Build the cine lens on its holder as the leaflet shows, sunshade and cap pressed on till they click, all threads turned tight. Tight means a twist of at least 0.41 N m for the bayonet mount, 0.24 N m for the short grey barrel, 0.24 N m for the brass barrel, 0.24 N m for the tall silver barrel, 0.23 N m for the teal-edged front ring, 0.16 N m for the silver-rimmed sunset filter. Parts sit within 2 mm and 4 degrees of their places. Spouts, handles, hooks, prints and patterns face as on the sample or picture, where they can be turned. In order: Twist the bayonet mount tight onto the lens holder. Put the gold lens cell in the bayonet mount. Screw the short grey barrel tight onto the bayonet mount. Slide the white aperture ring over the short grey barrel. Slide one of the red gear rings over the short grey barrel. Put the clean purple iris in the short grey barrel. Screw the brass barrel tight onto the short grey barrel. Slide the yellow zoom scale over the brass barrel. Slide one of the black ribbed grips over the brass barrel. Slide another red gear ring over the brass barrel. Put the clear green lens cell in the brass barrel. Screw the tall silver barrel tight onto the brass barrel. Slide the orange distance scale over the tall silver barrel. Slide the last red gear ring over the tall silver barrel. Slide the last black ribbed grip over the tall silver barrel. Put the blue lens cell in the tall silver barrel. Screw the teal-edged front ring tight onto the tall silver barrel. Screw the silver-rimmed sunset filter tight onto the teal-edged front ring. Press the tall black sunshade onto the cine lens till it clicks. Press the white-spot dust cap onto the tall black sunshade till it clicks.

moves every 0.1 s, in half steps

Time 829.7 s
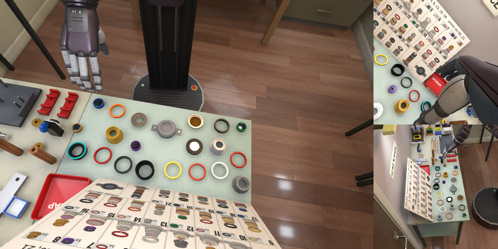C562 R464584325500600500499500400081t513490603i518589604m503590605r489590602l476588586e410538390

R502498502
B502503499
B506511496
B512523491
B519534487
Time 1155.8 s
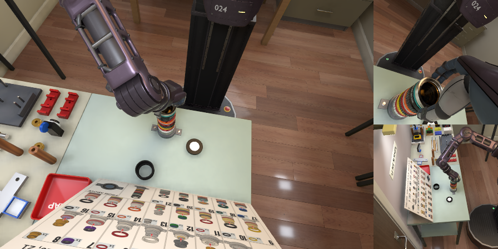C562 R498615323501600500553500585054t513505605i520572606m505572606r492534556l482533550e460544353

Rt500503500i500496500m500495500
Rt500503500i500496500m500495500
Rt500498500i500496500m501499500
R502500502500506502500t500499500i499500500m501499499
R502500502500526502500t500508500i499498500m500496499r500500499l500500499
R502500502500554500500t500515499i499494499m500492498r499500497l500500498e453524531
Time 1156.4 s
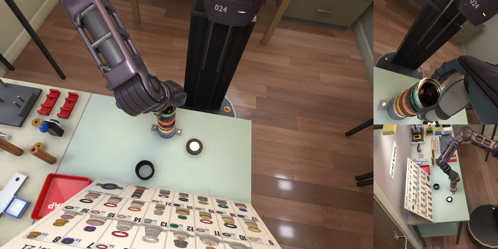C562 R498616323500600500558500581051t513505605i520569606m506569605r492534556l482533550e459544354

R502498500500582500500t501519498i499491499m499490498e425544554
R500498500500604500500l501500498e415550572
R502498500500614500500t501519498i500491499m500489498r500500498l501500498e422538581
R502498500498616500500t501518498r500500498e434526582
R502498500498616500500r500500498l500500498
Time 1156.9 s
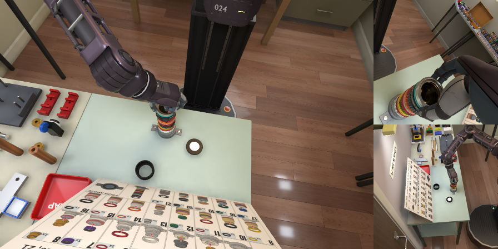C562 R498616323499600500599501514048t513508605i520568605m505568605r491534552l483533547e442552369

R500498500498614500500r500500498l500500498e461492571
R500498500500602498500
R500498502500588498500i498490499m499488497r500501498l500500498
R502500502500578500500e494480523
R502500504500578502500e490508517
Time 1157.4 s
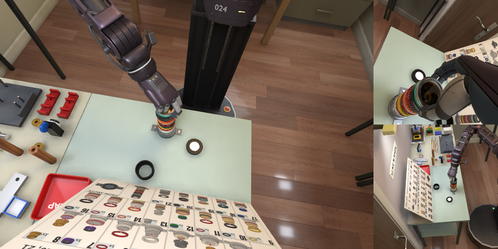C562 R498616322500600501578500437048t513508605i520568605m505568605r492535549l482533544e437548381

R500500502500580502500r500501498l500501499e489538509
R500498502500588500500e492548499
R500498502500598500500
R500498502498610500500
R500498502500616502500e544478423
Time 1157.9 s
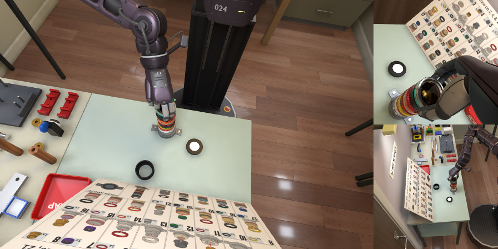C562 R497616322501600501513501401048t513508605i520568605m505568605r492535547l482534543e436556378

R502498504500618502500e574438401
R504498504500618502500e611388393
R502498504500618504500e640372402
R499498506502618504500e645384426
R499498506502620504500e643410444
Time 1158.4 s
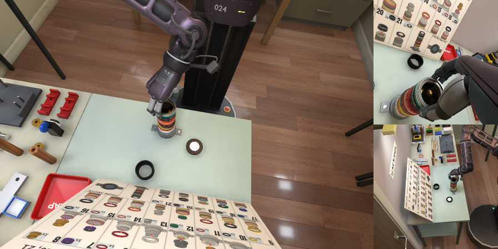C562 R497616323501600500426501433048t512508605i520568605m505568605r492535547l482534543e461534356

R501498506502618504500e639428461
R503496506502614504500e626444472
R502496504500600502500e584474481
R502496504500578500500
R502498504500546500500
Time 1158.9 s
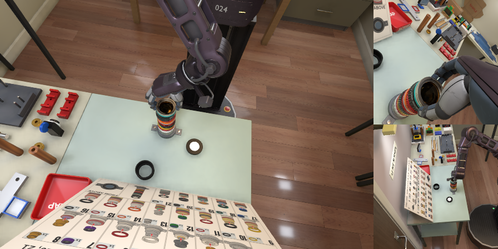C562 R497616323500600500401500512048t513507605i520568605m505568605r492535547l482534543e484524350

hold
hold
hold
hold
R502498502500498500500t499513499i499493499m500492499l500501500
R502498502500496500500t500504500i500498500m500498500l500501500
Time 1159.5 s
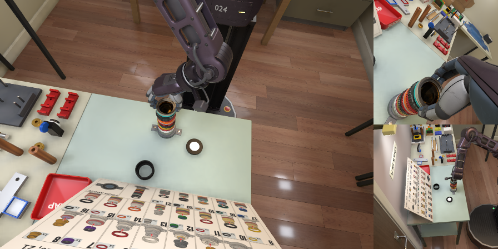C562 R497616323500600500402500520048t513507605i520568605m505568605r492535547l482534543e485525349

Rt500499500i500501500m500501500l500499500
R504498504500494500500t500497500i500503500m500503500l500499500
R502498502500476500500t500495500i500507500m500507500
R502498502500450502500t499495500i500507500m500507500r500498502l500500501
R500498500500422502500t499499500m500505500r500499505l501499504e490478519
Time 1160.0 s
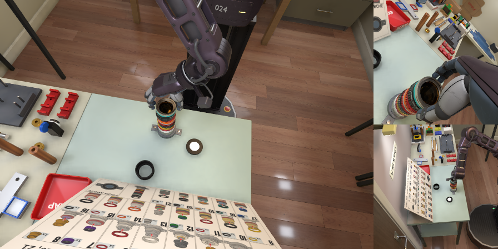C562 R497616323500600500400500503060t513502605i520575606m505574606r492535548l481534543e484524350

R502498500500404500500i500501500r500499504
R502498502500394500500r500500503e449488530
R502498502500392500500r500500502e411512534
R502500500500392498500l500500501e380538541
R502500498500392498500r500500502l500500501e357566556
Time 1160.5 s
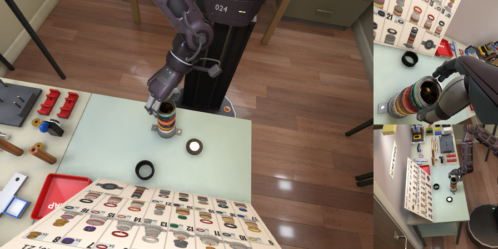C562 R497615323500600501425500433061t513503605i520576606m505576605r492534553l482533547e469524357

R504500500498392498500l500500501e351588573
R502500500498390500500r500500502l500500501e359604588
R502498500498392500500l500500501e385604593
R502498498498394500500l501500501e409592590
R502498498498408498500l501500501e443574569
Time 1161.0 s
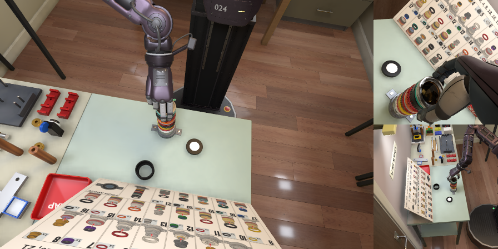C562 R498616323499600501515501401061t513503605i520576606m505576605r492534555l482533549e439546376

R502498496498428498500l500500501e465550546
R502498498500456498500l500500501
R502500498500482500500
hold
hold
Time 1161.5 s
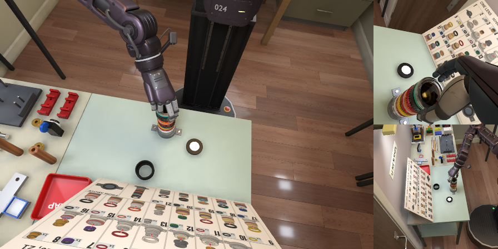C562 R498615322500600500547500412061t513503605i520576606m505576605r492534555l482533550e435552382

hold
hold
hold
R500500502
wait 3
Rt500504500i500496500m500495500
R502500500500502500500
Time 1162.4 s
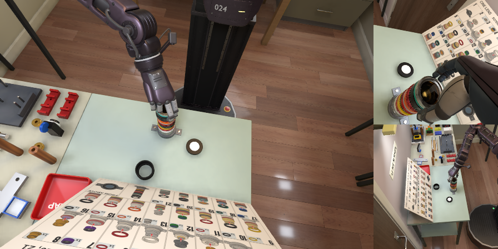C562 R497615323500600500547500412059t513503605i520575606m505575606r492534555l482533550e435552382

Rt500504500i500496500m500495500
R502500500500502500500t500504500i500496500m500495500
Ri500496500m500495500
Rt500499500i500500499m500495500
Rt500503500i500499500m500499500
R502500502500504500500t500509500i500498500m500498499r500500498l500500499
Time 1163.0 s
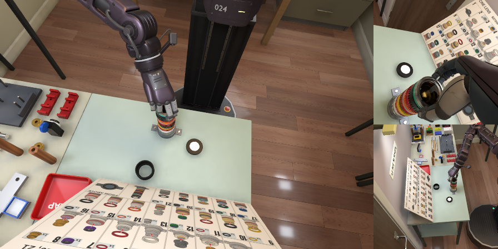C562 R497616322500600500546500411051t513506605i520571605m505569606r492534555l482533550e435552382

R502500502500524500500t500512499i500496500m500496499l501500498
R502500502500550500500r500500497
R502498502500578502500t501510499i499494500m500493499l501500498
R502498502500598502500r500500498l500500498
R504500502500608500500r500500498l500500498e553470418
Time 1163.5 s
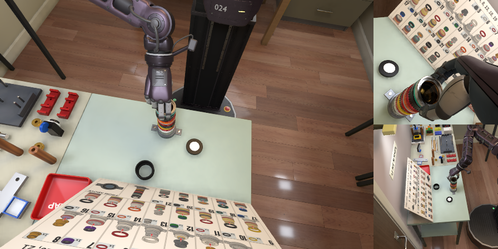C562 R497616323500600501493501400049t512508604i520570605m505569605r492534552l482533547e438553375

R504500502500610500500r500500498l500500498e580430407
R502498502500610500500e613394407
R502498502500612502500r500500498l500501498e632386417
R500498502500610502500e640398436
R500498502500608502500e638414455
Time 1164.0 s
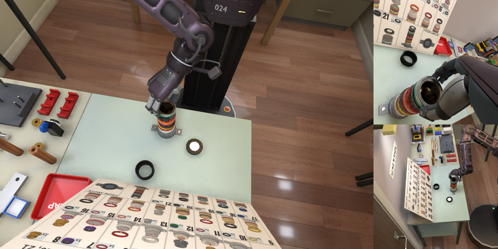C562 R497616323500600500417500444048t512508604i520570605m505569605r492534549l482534544e464533355

R500498502500596502500t502511500r500501498l500501499e624432470
R502498502500578500500e591458482
R502498502500548500500t505511500
hold
Rt507511499r499501499
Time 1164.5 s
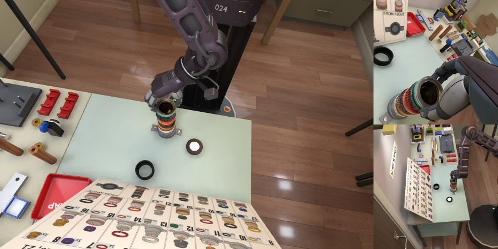C562 R497616323500600500401500486048t510508605i520569606m505568605r492535547l482535543e482524351

hold
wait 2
Rt508511500r500501500
R502498500
hold
hold
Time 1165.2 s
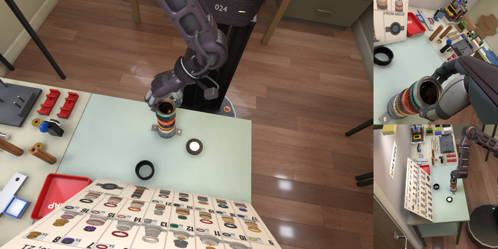C562 R497616323500600500401500485048t511508605i520569606m505568605r491536547l482535543e482524351

R502498500500504500500t507518498i499493499m499492498
Rt508523497i499490499m499490498
R502498500500504500500t508523496
R502498500500506500500t508524496i499490499m500489498
R502498500500526500500
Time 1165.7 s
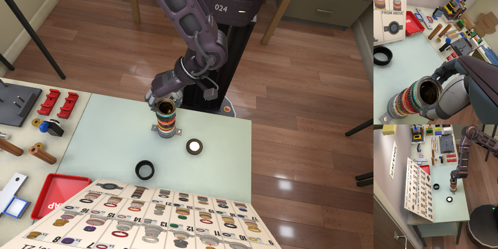C562 R497616323500600500401500488047t512509605i520569605m505568605r491536547l482535543e482524351

R502498500500542500500t508523496i498489499
R502498498500538502500
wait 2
Rt512523496m499488497
hold
Rt507512500i499495500m499494499
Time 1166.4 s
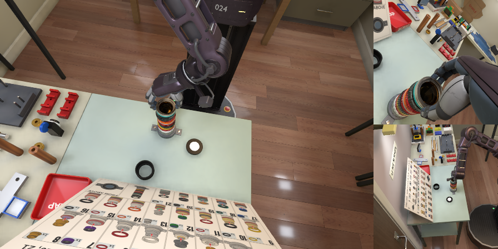C562 R497616323500600500400500507047t510508604i520568606m505568606r491536547l482535543e483525349

R500496500t499500500i500501500m501500500
R500494500t500498500i500502500m500502500
R502492502t500497500i500504500m500504500
R502488502t502493500i500508500m500510500r500500501l500500501e505488506
R502482502t503494500m500508500r500500503l500499503e509480511
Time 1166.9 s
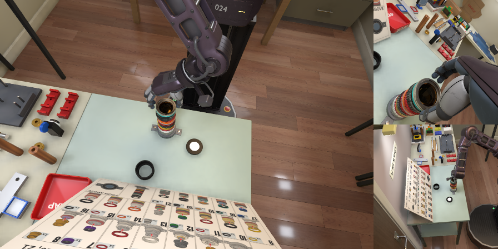C562 R497614323500600500400500508060t510502605i520575606m506575606r491536548l482535544e483524350

R500476496500492500500t503497500r500499504e514470517
R496472486500474500500t502500500m500500499r500498506l501499504e506468521
R489474469500454500500t501501500l501499503e490476521
R480484448500436500500l501499503e468494518
R474494430500424500500r500500502e449510514
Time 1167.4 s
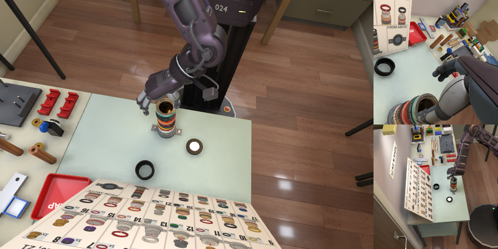C562 R494609315500600500403500475063t512501605i520577606m506577605r491534554l482533549e482519354

R472500425500420500500e429526514
R472500427500418500500l500500501e409546518
R472500429498418500500e396562523
R473504433498418500500e396576525
R475510438498418500500e406582526
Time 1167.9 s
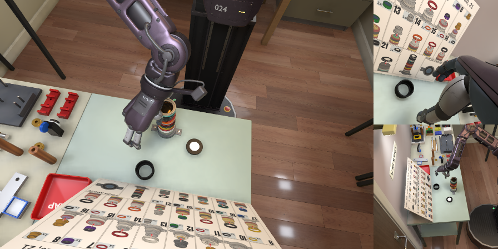C562 R487609298500600501440501420063t512501605i520577606m506577605r492534555l482532550e462530359

R480520444498418498500e416590527
R480530450498418498500e429590528
R484544462498418498500e442592524
R489556475498416500500
R495566487498418500500
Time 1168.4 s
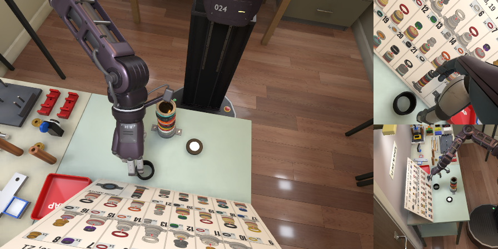C562 R483619288499600501505501400063t512501605i520577606m506577605r492534555l482532550e447550364

R499574494498418498500e485560506
R502580498498420498500e492574497
R500584500498424500500
R500580500498430500500e504598496
R502568502498444500500e509588493
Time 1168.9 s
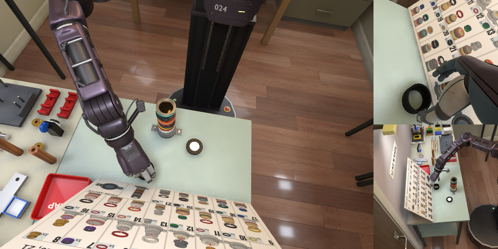C562 R483638288500600501562501421063t512501605i520577606m506577605r492534555l482532550e446568362

R502548502498462500500
R502522502498480500500
hold
hold
hold
hold
